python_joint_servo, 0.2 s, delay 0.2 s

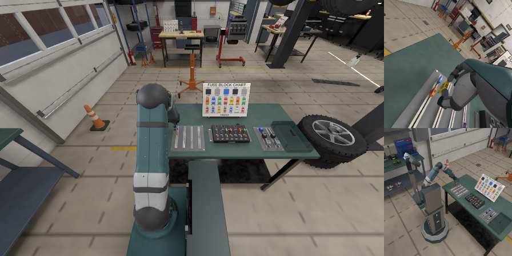R joints 91 38 107 -2 0, 65 -586 112, 0 0 -100, -1 -100 0, 13, tips 18 26 107, 18 66 108, 7 44 66. Torso joints 745. Base. Head -90 47. Camera -60 92 817, 0 -69 -73, -100 0 0
arm.servo_j([1.587, 0.670, 1.868, -0.042, -0.003])
arm.gripper.move(0.013)
arm.move_thumb(0.018, 0.026, 0.107)
arm.move_index(0.018, 0.066, 0.108)
arm.move_middle(0.007, 0.044, 0.066)
torso.move(0.745)
base.move(0.000, 0.000, 0.000)
head.move(-1.570, 0.814)

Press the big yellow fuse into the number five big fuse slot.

arm.servo_j([1.585, 0.674, 1.858, -0.039, -0.001])
arm.gripper.move(0.000)
arm.move_thumb(0.018, 0.032, 0.104)
arm.move_index(0.019, 0.060, 0.106)
arm.move_middle(0.007, 0.045, 0.063)
base.move(0.000, 0.000, 0.001)
